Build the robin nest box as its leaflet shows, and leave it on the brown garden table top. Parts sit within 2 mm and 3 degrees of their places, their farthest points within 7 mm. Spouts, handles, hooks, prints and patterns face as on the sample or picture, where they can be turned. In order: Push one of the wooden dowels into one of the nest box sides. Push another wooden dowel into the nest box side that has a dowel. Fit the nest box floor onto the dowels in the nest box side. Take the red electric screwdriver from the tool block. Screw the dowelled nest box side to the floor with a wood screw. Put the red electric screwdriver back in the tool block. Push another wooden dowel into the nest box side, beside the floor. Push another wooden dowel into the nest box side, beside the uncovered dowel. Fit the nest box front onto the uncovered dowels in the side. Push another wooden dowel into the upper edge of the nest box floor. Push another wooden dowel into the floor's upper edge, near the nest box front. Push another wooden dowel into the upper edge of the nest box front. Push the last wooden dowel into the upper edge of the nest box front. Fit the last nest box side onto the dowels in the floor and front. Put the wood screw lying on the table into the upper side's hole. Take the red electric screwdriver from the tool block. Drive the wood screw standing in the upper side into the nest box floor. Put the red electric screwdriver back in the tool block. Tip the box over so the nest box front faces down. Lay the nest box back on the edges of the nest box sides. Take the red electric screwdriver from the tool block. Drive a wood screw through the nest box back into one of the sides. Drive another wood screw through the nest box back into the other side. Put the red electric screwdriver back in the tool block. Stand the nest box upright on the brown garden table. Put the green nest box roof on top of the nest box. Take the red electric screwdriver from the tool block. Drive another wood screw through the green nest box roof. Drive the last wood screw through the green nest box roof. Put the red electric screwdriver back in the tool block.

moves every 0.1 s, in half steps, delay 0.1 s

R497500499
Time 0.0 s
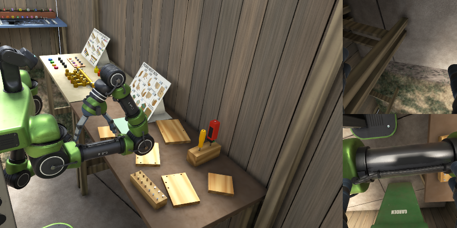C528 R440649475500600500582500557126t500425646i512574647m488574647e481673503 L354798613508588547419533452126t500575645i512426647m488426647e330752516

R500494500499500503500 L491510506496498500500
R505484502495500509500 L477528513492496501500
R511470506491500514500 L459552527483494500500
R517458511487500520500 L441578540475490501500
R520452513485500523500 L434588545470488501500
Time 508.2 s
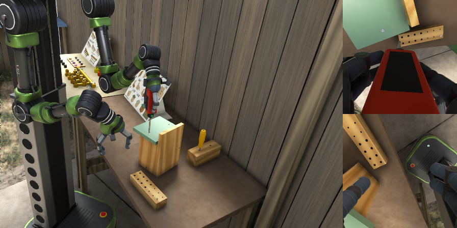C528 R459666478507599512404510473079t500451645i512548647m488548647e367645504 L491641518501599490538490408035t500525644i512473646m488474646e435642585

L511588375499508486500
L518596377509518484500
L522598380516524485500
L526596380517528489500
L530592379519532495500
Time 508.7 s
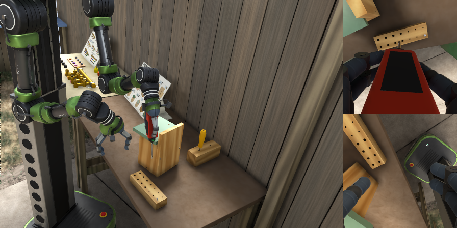C528 R458666478507599512404510473079t500451645i512548647m488548647e367645504 L495658494508599492530490405035t500525644i512473646m488474646e435640579

L535586377516532502500
L539580375514532508500
L537572391508526514500
L531566410503520514500
L521560444500512511500
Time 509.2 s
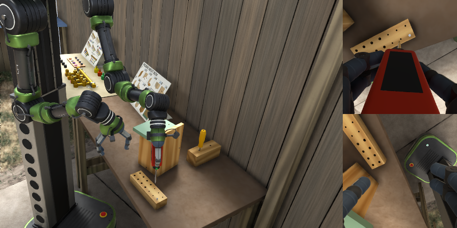C528 R458667478507599512404510473079t500451645i512548647m488548647e367645504 L502674471504600501510500401035t500525644i512473646m488474646e446630560

L511552472
L503536492499502503500
hold
hold
hold
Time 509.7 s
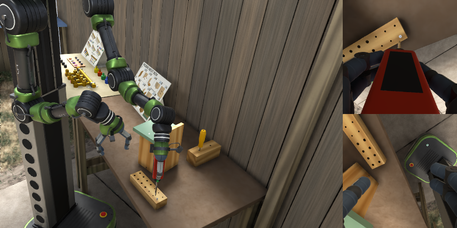C528 R458666478507599512404510473079t500451645i512548647m488548647e367645504 L504683466500600501507501400035t500525644i512473646m488474646e452623553

hold
hold
L501502504
L506506504497498499500
L509510505
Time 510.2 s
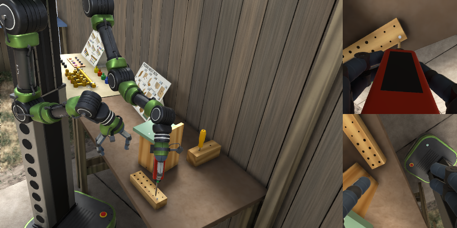C528 R458667478507599512404510473079t500451645i512548647m488548647e367645504 L504684465500600501507501400035t500525644i512473646m488474646e452623553

L510510505497496499500
L508512503
L505512502
L501514504
L501514502
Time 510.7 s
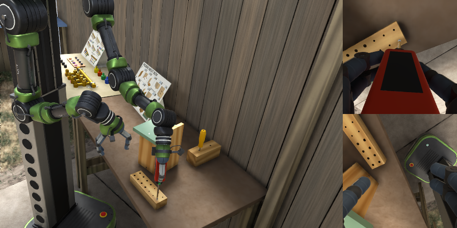C528 R458667478507599512404510473079t500451645i512548647m488548647e367645504 L506687466500600500509500400035t500525644i512473646m488474646e453622553

hold
hold
L500502504
L500496504
L499488503m500535485
